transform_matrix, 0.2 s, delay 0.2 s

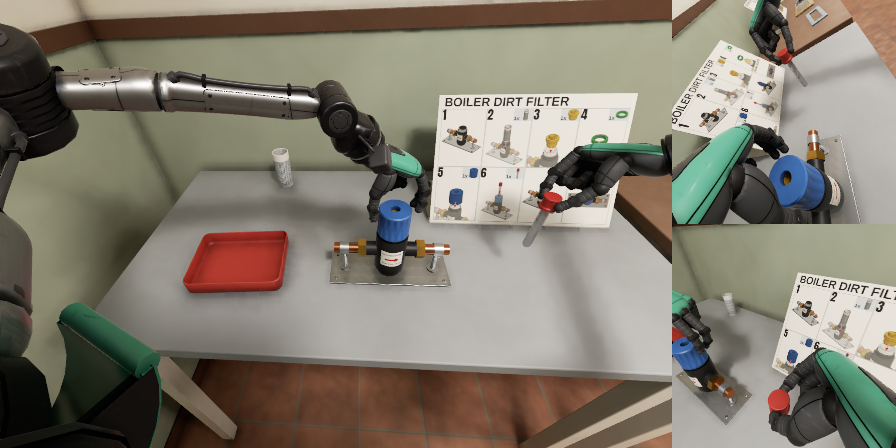R 626 -98 193, -39 46 -80, 77 64 0, 11, tips 14 29 124, 15 64 125, 7 45 62, -10 43 56, -22 42 51. L 519 140 167, 1 0 -100, -74 68 -1, 71, tips 15 -4 124, 24 -89 125, 6 -90 125, -10 -40 66, -22 -39 59. Base. Head 27 38. Camera 114 39 505, 65 36 -67, 46 -89 -4
right matrix: -0.511 0.766 -0.390 0.626 0.613 0.643 0.459 -0.098 0.602 -0.004 -0.798 0.193; gripper: 0.011; thumb: 0.014 0.029 0.124; index: 0.015 0.064 0.125; middle: 0.007 0.045 0.062; ring: -0.010 0.043 0.056; little: -0.022 0.042 0.051
left matrix: -0.677 -0.736 0.009 0.519 -0.736 0.677 0.002 0.140 -0.008 -0.005 -1.000 0.167; gripper: 0.071; thumb: 0.015 -0.004 0.124; index: 0.024 -0.089 0.125; middle: 0.006 -0.090 0.125; ring: -0.010 -0.040 0.066; little: -0.022 -0.039 0.059
base: 0.000 0.000 0.000
head: 0.476 0.661

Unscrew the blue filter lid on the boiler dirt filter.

right matrix: -0.511 0.766 -0.390 0.626 0.613 0.643 0.459 -0.098 0.602 -0.005 -0.798 0.193; gripper: 0.000; thumb: 0.015 0.041 0.121; index: 0.017 0.052 0.122; ring: -0.010 0.042 0.056
left matrix: -0.991 -0.136 0.000 0.520 -0.136 0.991 -0.003 0.142 0.000 -0.003 -1.000 0.167; thumb: 0.015 -0.003 0.124; index: 0.023 -0.089 0.125; middle: 0.006 -0.089 0.125; little: -0.021 -0.039 0.059
